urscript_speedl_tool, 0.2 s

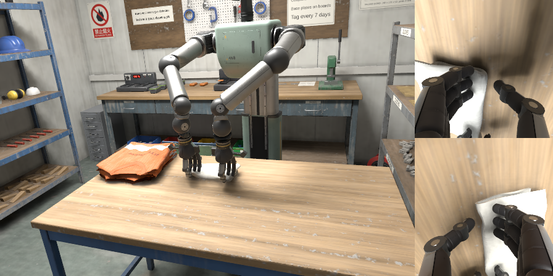R -117 611 1309, 9 99 11, 39 -14 91, 29, tips 0 -24 145, 23 23 147, 0 22 147, -23 23 147. L 32 613 1242, 2 99 15, -39 14 -91, 34, tips 0 25 145, 23 -24 147, 0 -26 146, -23 -24 147. Base. Camera 1449, -3 33 94, 100 8 0

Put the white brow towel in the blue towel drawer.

speedl(in_tool([0.001, -0.044, -0.014, 0.22, 0.01, 0.02]), a=5) # right
rq_move(186) # right
set_thumb([0.000, -0.008, 0.000]) # right
set_index([0.000, 0.010, 0.000]) # right
set_middle([0.000, 0.007, 0.000]) # right
set_ring([0.000, 0.009, 0.000]) # right
speedl(in_tool([0.002, 0.042, -0.009, -0.22, 0.01, 0.01]), a=5) # left
rq_move(177) # left
set_thumb([0.000, 0.013, 0.000]) # left
set_index([0.000, -0.006, 0.000]) # left
set_middle([0.000, 0.000, 0.000]) # left
set_ring([0.000, -0.009, 0.000]) # left
set_base([0.000, 0.000, 0.00])
